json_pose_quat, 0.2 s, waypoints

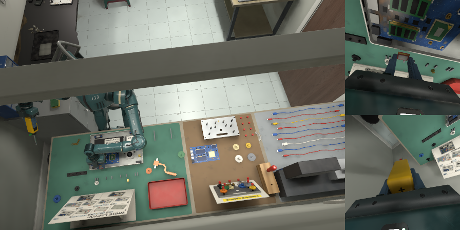R 336 -289 350, 58 -8 -81, 14 99 0, 42. L 479 92 65, 32 10 -94, -28 96 0, 29. Base. Camera 650 662 1529, -39 -10 -92, -16 99 -3
{"right": {"position": [0.336, -0.289, 0.350], "rotation": [0.305, 0.068, 0.950, -0.021], "gripper": 0.042}, "left": {"position": [0.479, 0.092, 0.065], "rotation": [0.167, -0.138, 0.976, 0.026], "gripper": 0.029}, "base": [0.000, 0.000, 0.000]}

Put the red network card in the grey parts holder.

{"right": {"position": [0.336, -0.289, 0.351], "rotation": [0.306, 0.068, 0.949, -0.021], "gripper": 0.032}, "left": {"position": [0.529, 0.074, 0.063], "rotation": [0.173, -0.139, 0.975, 0.025], "gripper": 0.024}}
